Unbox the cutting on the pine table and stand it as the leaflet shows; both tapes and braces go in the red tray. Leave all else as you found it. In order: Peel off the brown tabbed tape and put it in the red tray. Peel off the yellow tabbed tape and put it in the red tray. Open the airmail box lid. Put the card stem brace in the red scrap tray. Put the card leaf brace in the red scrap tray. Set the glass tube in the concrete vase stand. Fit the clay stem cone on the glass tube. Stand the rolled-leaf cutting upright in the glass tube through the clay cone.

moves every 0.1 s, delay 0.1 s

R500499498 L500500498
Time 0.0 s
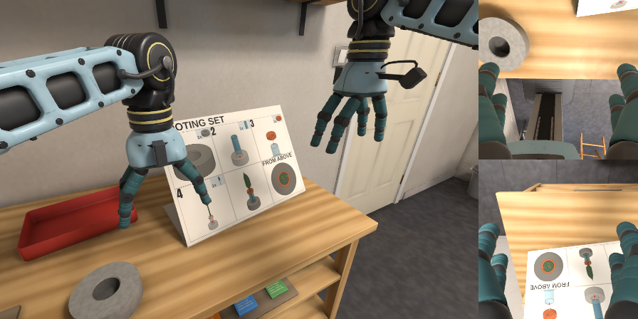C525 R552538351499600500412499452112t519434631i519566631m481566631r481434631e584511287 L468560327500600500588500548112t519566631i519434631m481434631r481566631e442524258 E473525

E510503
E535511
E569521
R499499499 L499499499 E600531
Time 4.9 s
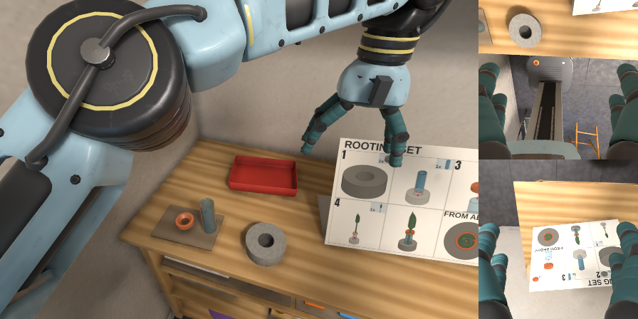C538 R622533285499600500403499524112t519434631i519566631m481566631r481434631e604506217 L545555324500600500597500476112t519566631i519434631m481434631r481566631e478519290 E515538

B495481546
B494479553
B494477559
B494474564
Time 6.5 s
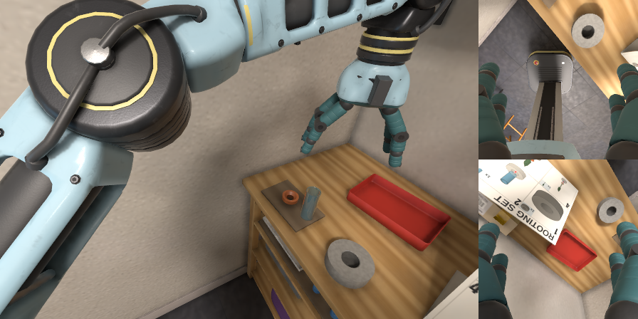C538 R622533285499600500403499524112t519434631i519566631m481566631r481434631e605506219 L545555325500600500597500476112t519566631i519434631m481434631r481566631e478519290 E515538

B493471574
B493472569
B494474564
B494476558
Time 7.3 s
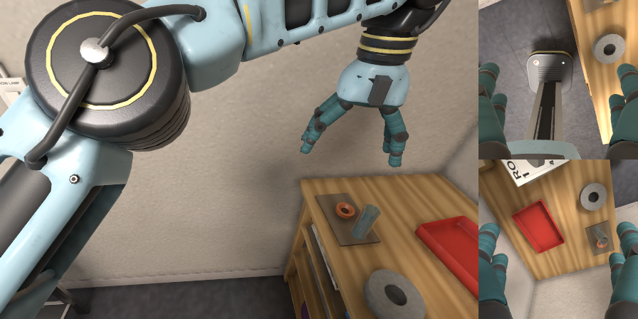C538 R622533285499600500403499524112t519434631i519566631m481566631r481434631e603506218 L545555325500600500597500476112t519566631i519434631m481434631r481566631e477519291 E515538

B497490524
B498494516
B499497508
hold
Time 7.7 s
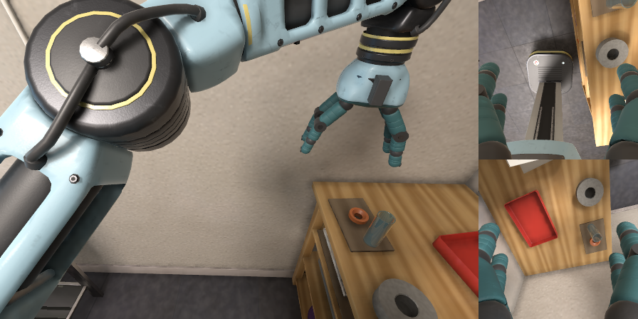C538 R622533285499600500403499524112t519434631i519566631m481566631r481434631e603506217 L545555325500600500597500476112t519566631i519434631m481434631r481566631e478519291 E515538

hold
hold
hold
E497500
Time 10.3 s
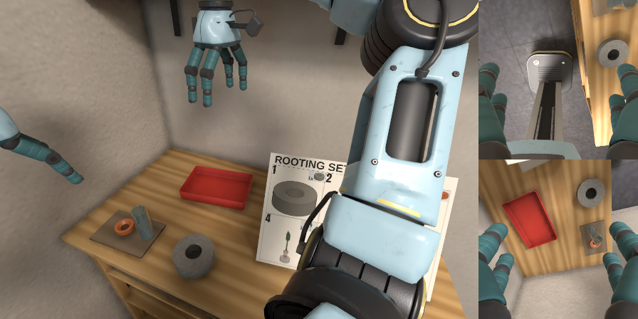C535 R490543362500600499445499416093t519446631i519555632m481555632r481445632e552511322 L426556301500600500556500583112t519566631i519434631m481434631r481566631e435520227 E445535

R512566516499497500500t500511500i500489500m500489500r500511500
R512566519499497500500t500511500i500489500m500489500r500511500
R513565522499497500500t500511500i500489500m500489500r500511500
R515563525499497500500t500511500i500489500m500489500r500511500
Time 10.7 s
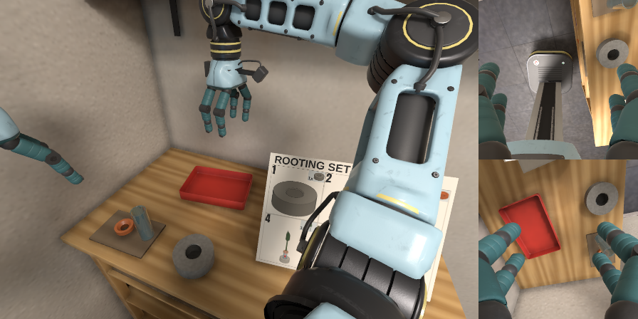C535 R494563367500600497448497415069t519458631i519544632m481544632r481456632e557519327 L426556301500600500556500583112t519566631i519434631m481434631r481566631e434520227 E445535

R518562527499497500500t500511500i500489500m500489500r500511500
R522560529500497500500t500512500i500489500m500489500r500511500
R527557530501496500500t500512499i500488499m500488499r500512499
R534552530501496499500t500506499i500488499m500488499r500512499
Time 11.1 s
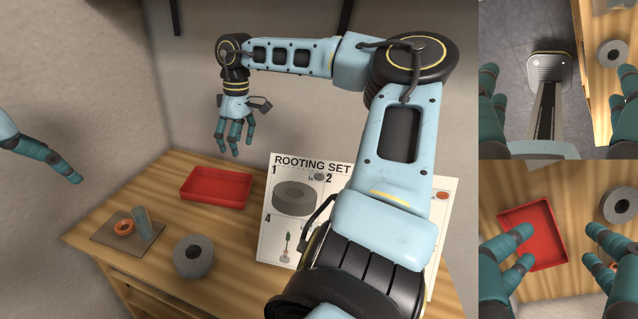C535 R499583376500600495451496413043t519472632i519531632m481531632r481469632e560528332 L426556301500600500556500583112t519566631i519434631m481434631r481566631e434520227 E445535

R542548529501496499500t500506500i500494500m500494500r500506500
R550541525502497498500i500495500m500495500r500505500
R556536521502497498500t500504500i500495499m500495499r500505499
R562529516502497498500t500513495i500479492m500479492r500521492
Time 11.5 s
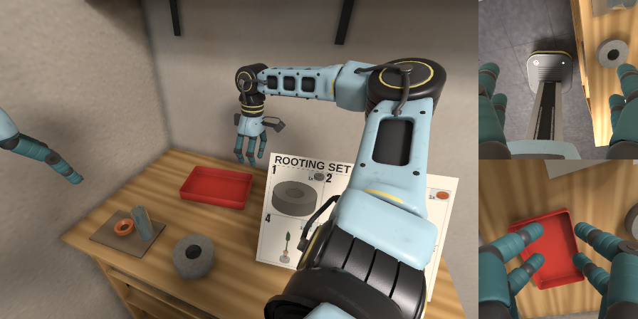C535 R512599386501600496454496411027t519479631i519523631m481523631r481477631e565534332 L426556301500600500556500583112t519566631i519434631m481434631r481566631e434520226 E445535

R567523511502497498500t500500499i500498500m500498500r500502500
R570517506502497498500t500498501
R572512501502498498500
R574508497502498498500
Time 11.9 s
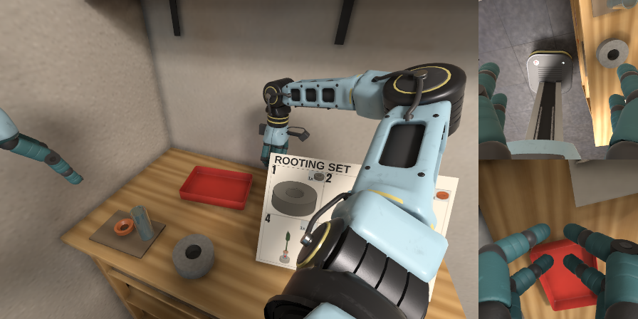C535 R531607390502600497458498409019t519482630i519517630m481517630r481483630e571532327 L425556301500600500556500583112t519566631i519434631m481434631r481566631e434520226 E445535

R574506494502498498500
R574504491502498498500
R573502489502498498500
R572500486502499498500
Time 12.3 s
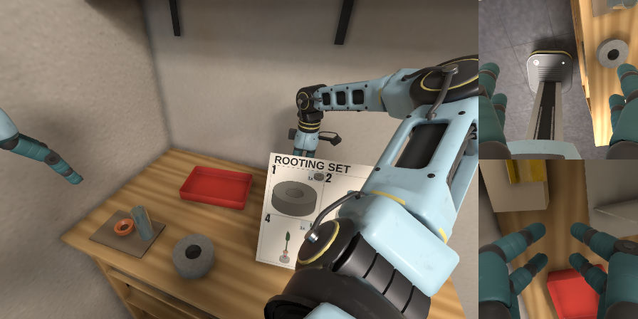C535 R554609390503600499460501408023t519480631i519520631m481520631r481480631e576529319 L425556301500600500556500583112t519566631i519434631m481434631r481566631e434520227 E445535

R572499484502499498500
R571498483502499498500
R571498481501499498500
R571497480501499498500
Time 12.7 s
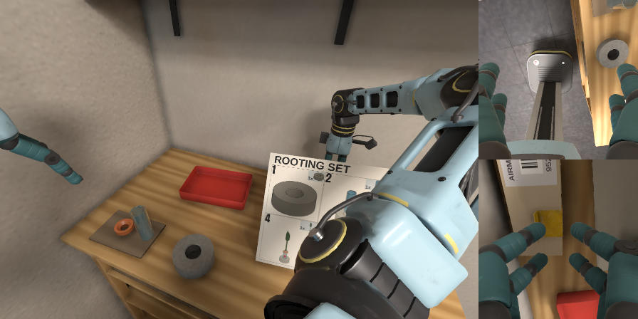C535 R577609386504600502461503408023t519480631i519520631m481520631r481480631e581527312 L425556301500600500556500583112t519566631i519434631m481434631r481566631e434520227 E445535

R570497479501499498500e515506481
R570496479501499498500e514508481
R569496478501499498500e514511483
R569495477501498498500
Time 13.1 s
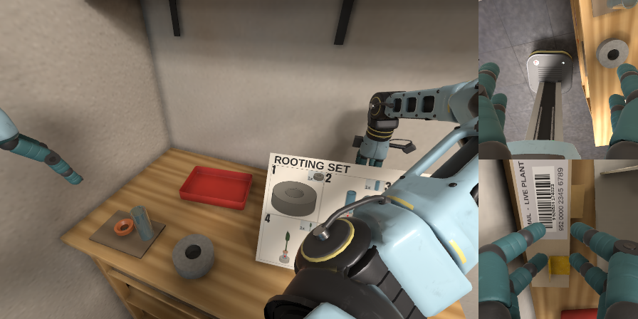C535 R599609381505600503462505407023t519480631i519520631m481520631r481480631e586529306 L425556301500600500556500583112t519566631i519434631m481434631r481566631e434520227 E445535

R567495476
R559495478501499498500
R548496482
R531497488
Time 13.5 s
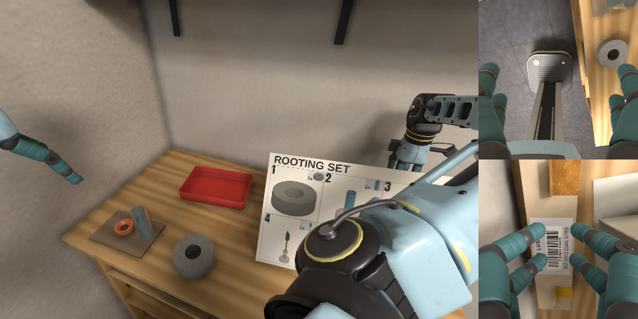C535 R619607374506600504464506407023t519480631i519520631m481520631r481480631e589533302 L425556301500600500556500583112t519566631i519434631m481434631r481566631e434520227 E445535

hold
hold
hold
hold
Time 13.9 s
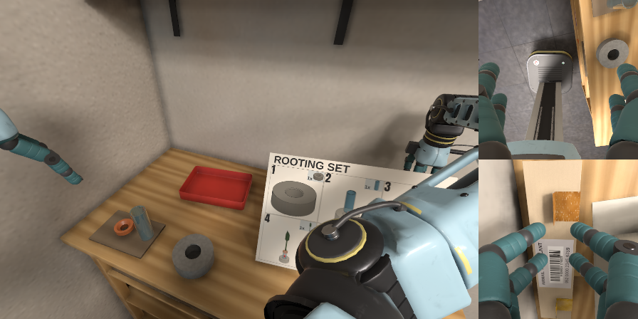C535 R625607373507600505464507407023t519480631i519520631m481520631r481480631e589534302 L425556301500600500556500583112t519566631i519434631m481434631r481566631e434520227 E445535

hold
hold
R500499498
R500498498
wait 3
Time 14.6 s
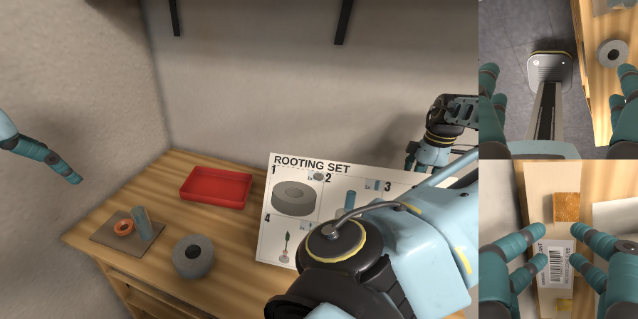C535 R625607373508600505464507407023t519480631i519520631m481520631r481480631e589534302 L425556301500600500556500583112t519566631i519434631m481434631r481566631e434520227 E445535

R499513502
R499526505
R499538507
R500540506501501500500
R501535503
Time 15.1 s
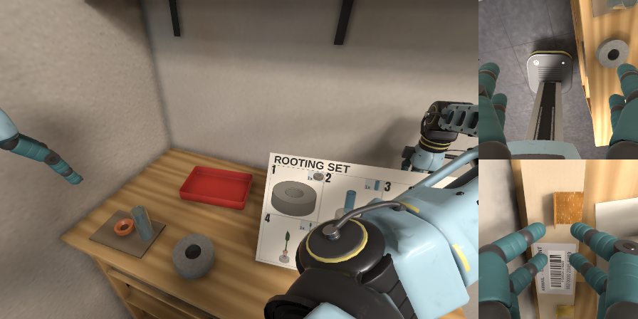C535 R625615374507600504464507407023t519480631i519520631m481520631r481480631e590538305 L425556301500600500556500583112t519566631i519434631m481434631r481566631e434520227 E445535

R501528501
R501522500
R501519499
R501513499
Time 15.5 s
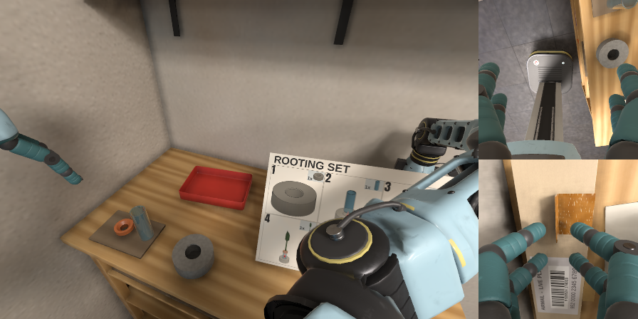C535 R625624375507600505463507407023t519480631i519520631m481520631r481480631e590542307 L425556301500600500556500583112t519566631i519434631m481434631r481566631e434520227 E445535

hold
hold
hold
hold
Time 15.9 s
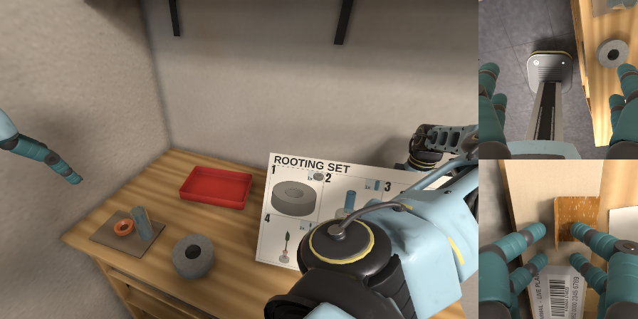C535 R625627375507600505463508407023t519480631i519520631m481520631r481480631e590543308 L425556301500600500556500583112t519566631i519434631m481434631r481566631e434520227 E445535

Rt500506500i500495500m500495500r500505500
hold
Rt500506500r500505500
Rt500506500i500495500m500495500r500505500
Rt500506500i500495500m500495500r500505500
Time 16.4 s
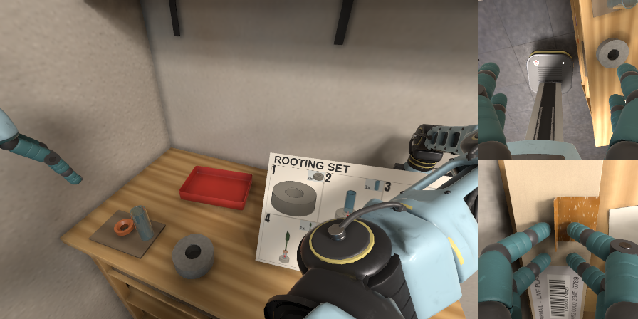C535 R625627375507600505463508407013t519486631i519515631m481515631r481485631e590543308 L425556301500600500556500583112t519566631i519434631m481434631r481566631e434520227 E445535

Rt500506500i500495500m500495500r500505500
Rt500506500i500495500m500495500r500505500
Rt500501500i500495500m500495500r500505500
Ri500495500m500495500r500505500
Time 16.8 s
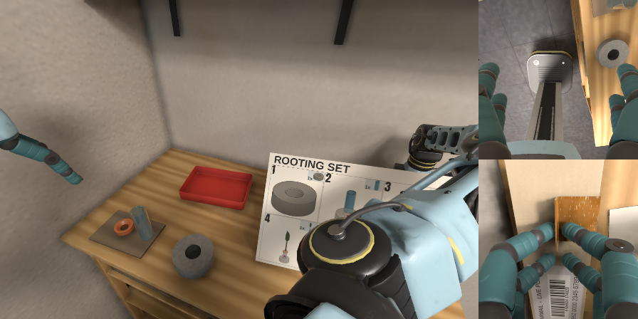C535 R625627375508600505463508407001t519493632i519510631m481510631r481490631e590543308 L425556301500600500556500583112t519566631i519434631m481434631r481566631e434520227 E445535

Ri500495500m500495500r500505500
Rt500508497i500491496m500491496r500509496
Rt500521489i500473483m500474483r500526483
Rt500531479i500461466m500461466r500539466
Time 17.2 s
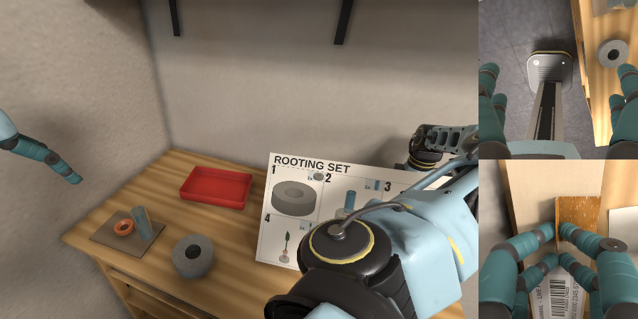C535 R625627375508600505463508407000t519493631i519506631m481506631r481494631e590543308 L425556301500600500556500583112t519566631i519434631m481434631r481566631e434520227 E445535

Rt500532476i500459460m500460461r500540461
Ri500459461m500460462r500540462
R500500499
R500501499500500499500
R500501499499500497500
R499500499497500494500
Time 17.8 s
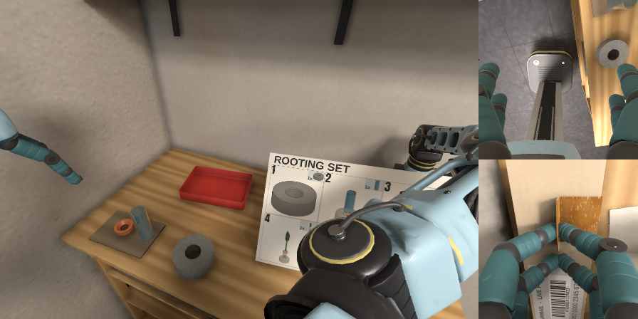C535 R625627375508600505463508407000t519495630i519505630m481505630r481496630e590543308 L425556301500600500556500583112t519566631i519434631m481434631r481566631e434520227 E445535

R499500500496500491500
R498499500495500489500
R498497499496500489500
R498495499496500490500
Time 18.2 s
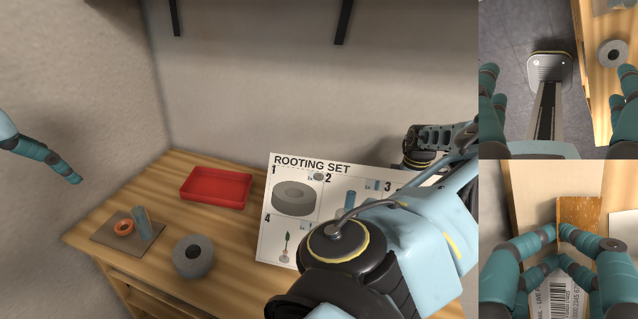C535 R625627376517599501464507407000t519495630i519505630m481504630r481495630e588540311 L425556301500600500556500583112t519566631i519434631m481434631r481566631e434520227 E445535

R498490497497500493500
R498484495
R498483495
Re501497496
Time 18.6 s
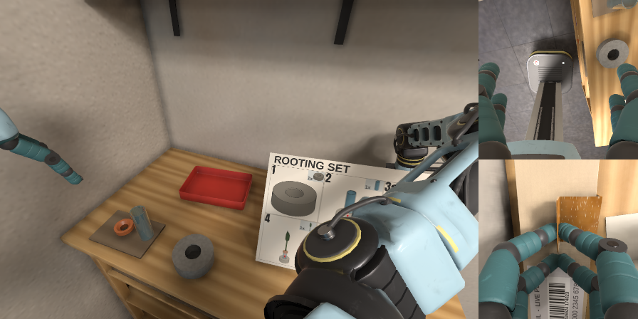C535 R625624375525597498465507407000t519495630i519505630m481504630r481496630e586536311 L425556301500600500556500583112t519566631i519434631m481434631r481566631e434520227 E445535

hold
R500498498500500500500
hold
hold
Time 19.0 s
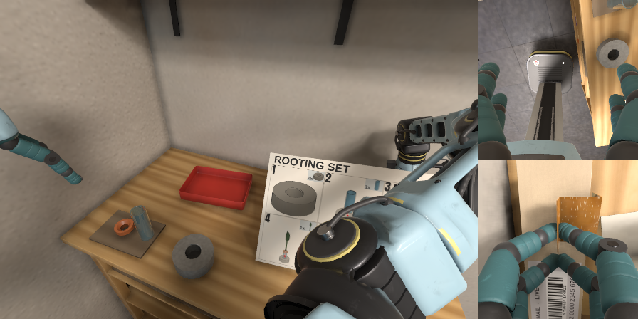C535 R624622374525597498465507407000t519495630i519505630m481504630r481496630e586536310 L425556301500600500556500583112t519566631i519434631m481434631r481566631e434520227 E445535

hold
hold
R499485497
R496471497
R485463499
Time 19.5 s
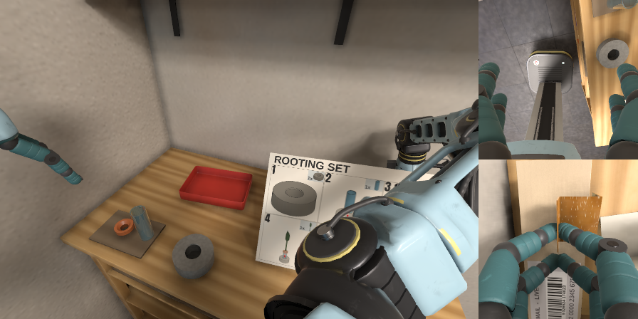C535 R624620374525597498465507407000t519495630i519505630m481504630r481496630e586534309 L425556301500600500556500583112t519566631i519434631m481434631r481566631e434520227 E445535

R471464504
R455470510501500500500
R444476515e489483502
R436481518501499501500
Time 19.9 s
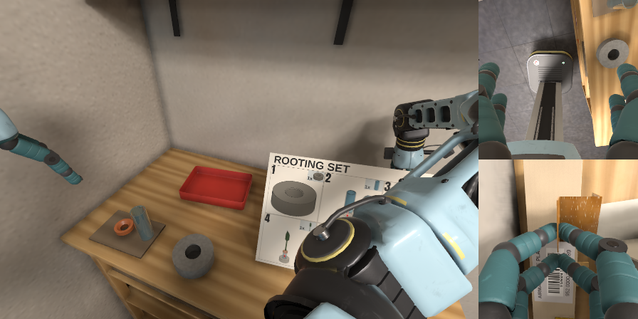C535 R615609376525597499465508407000t519495630i519505630m481504630r481496630e583526307 L425556301500600500556500583112t519566631i519434631m481434631r481566631e434520227 E445535

R433483520501499502500
R432485520502499502500
R431488520502499502500
R431490519502499503500
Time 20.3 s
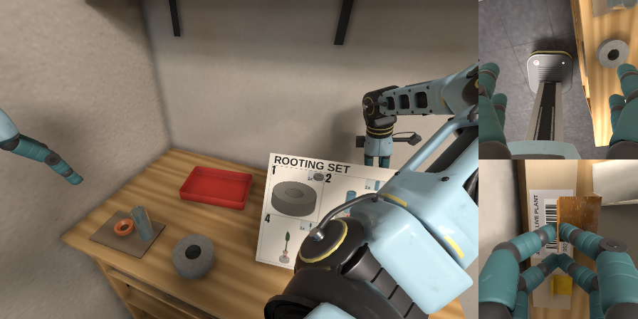C535 R594604382525597500465509407000t519495630i519505630m481504630r481496630e579523310 L425556301500600500556500583112t519566631i519434631m481434631r481566631e434520227 E445535

R431493520502499503500
R430496520502499504500
R430498520502499504500
R430500519502498504500e487512525
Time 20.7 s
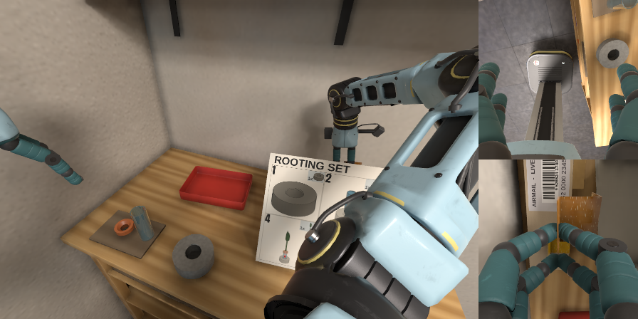C535 R573602388522597502466510406000t519495630i519505630m481504630r481496630e574523316 L425556301500600500556500583112t519566631i519434631m481434631r481566631e434520227 E445535

R430502518503498505500
R430504517503498505500
R430506517503498505500
R430508516503498505500
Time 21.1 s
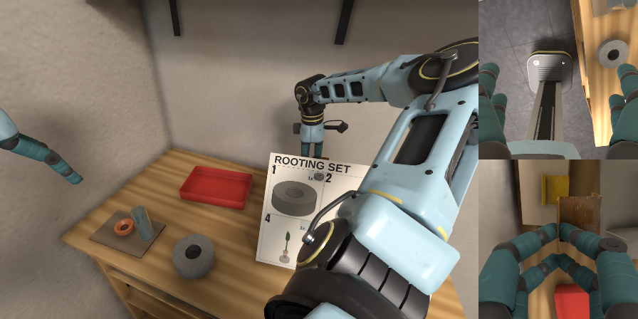C535 R550603394519598505468511406000t519495630i519505630m481504630r481496630e569527325 L425556301500600500556500583112t519566631i519434631m481434631r481566631e434520227 E445535

R430510515503498505500
R430512514503498506500
R430513514503498506500
R431515513503497506500
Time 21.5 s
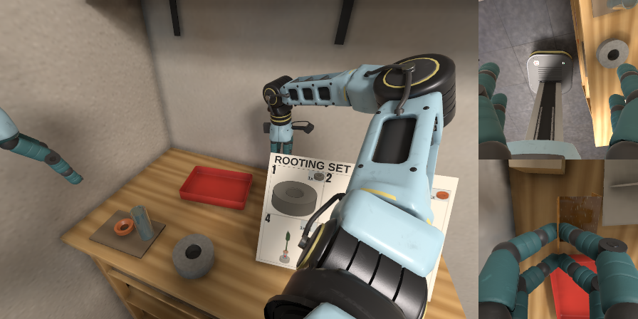C535 R528606399514599507469512405000t519495630i519505630m481504630r481496630e562534334 L425556301500600500556500583112t519566631i519434631m481434631r481566631e434520226 E445535

R432516512503498506500
R432518511503498507500
R433518509503498507500
R439517507503497507500
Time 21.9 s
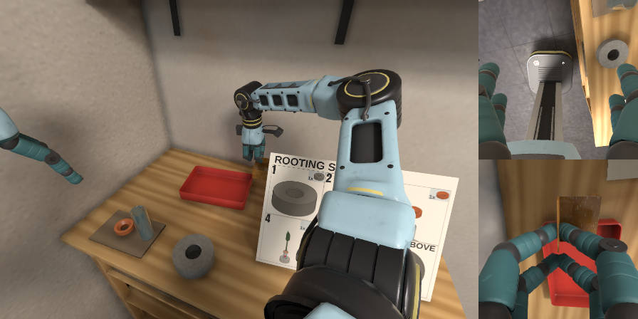C535 R507611403509599510471512405000t519495630i519505630m481504630r481496630e549538341 L426556301500600500556500583112t519566631i519434631m481434631r481566631e434520226 E445535

R449515504
R466510502502498504500
hold
hold
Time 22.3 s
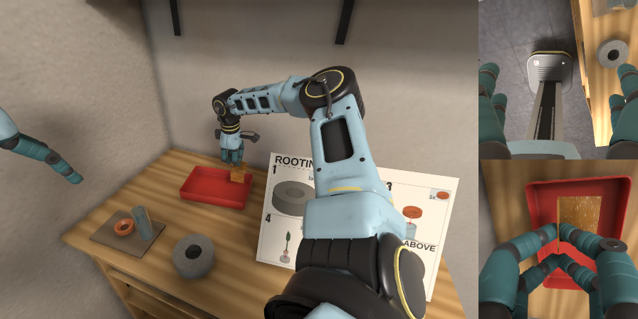C535 R492615404505599512472513405000t519495630i519505630m481504630r481496630e539538343 L426556301500600500556500583112t519566631i519434631m481434631r481566631e435520226 E445535

hold
R500499499
R500499499500500501500
hold
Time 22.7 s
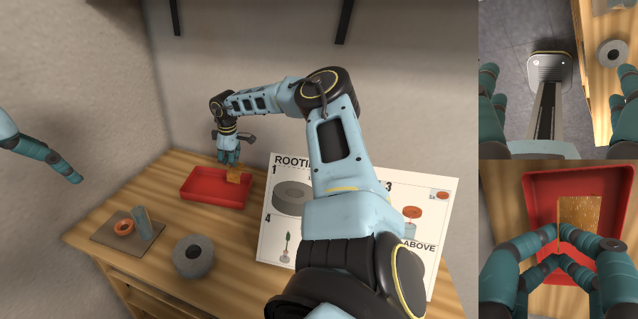C535 R491616404503599513472513405000t519495630i519505630m481504630r481496630e539538343 L426556301500600500556500583112t519566631i519434631m481434631r481566631e434520226 E445535

hold
R501511496
R500523494
R500533493
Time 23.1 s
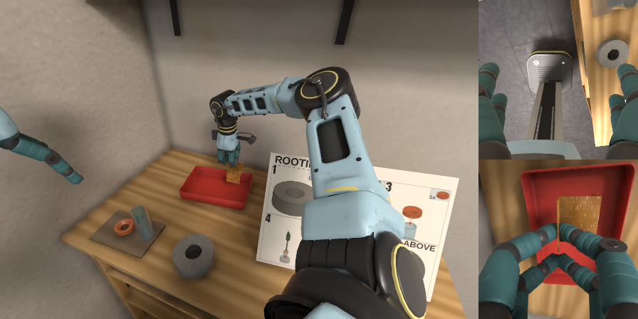C535 R491617404503599512472513405000t519495630i519505630m481504630r481496630e539539343 L426556301500600500556500583112t519566631i519434631m481434631r481566631e434520226 E445535

R500534494
R500530495
R501523496
R501514497
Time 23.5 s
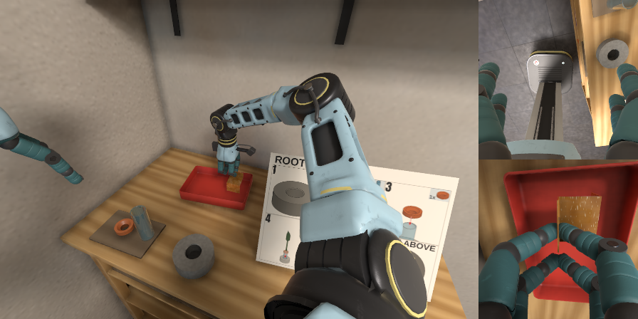C535 R491628403503599512472513405000t519495630i519505630m481504630r481496630e537542344 L426556301500600500556500583112t519566631i519434631m481434631r481566631e434520226 E445535

hold
hold
hold
hold
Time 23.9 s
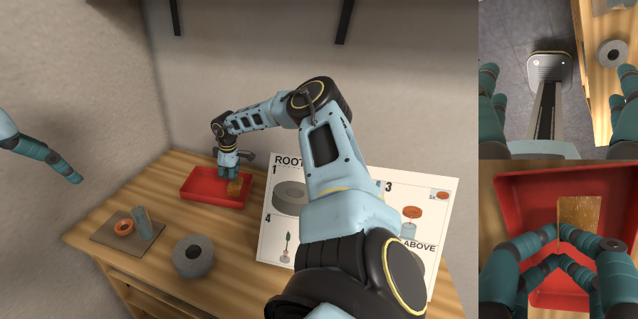C535 R491630403503599512472513405000t519495630i519505630m481504630r481496630e536543345 L426556301500600500556500583112t519566631i519434631m481434631r481566631e434520226 E445535

Rt500524485i500466473m500467474r500533474
Rt500509496i500487493m500487493r500513493
R500499499t500499500i500501500m500501500r500499500
Rt500497500i500503500m500503500r500497500
Rt500495500i500504500m500505500r500495500
Rt500486500i500513500m500512500r500488500
